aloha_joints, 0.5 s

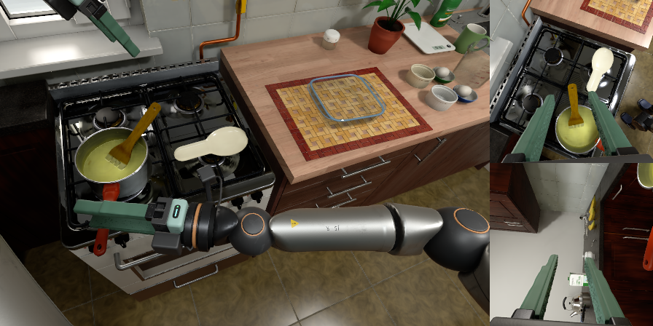R joints 74 -18 -96 80 -20 -7 6, 273 389 278, -5 100 -5, 1 -5 -100, 40. L joints -55 128 61 52 121 -82 144, 570 441 357, 36 -22 -91, -54 -84 0, 50. Torso joints 379. Camera 131 184 673, 57 0 -82, 13 -99 9
[-0.953, 2.232, 1.059, 0.903, 2.115, -1.438, 2.512, 0.63, 1.292, -0.315, -1.680, 1.402, -0.354, -0.123, 0.098, 0.50, 0.379]

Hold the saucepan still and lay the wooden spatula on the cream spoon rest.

[-0.951, 2.231, 1.053, 0.908, 2.118, -1.433, 2.514, 0.63, 1.290, -0.315, -1.683, 1.402, -0.377, -0.124, 0.120, 0.50, 0.332]
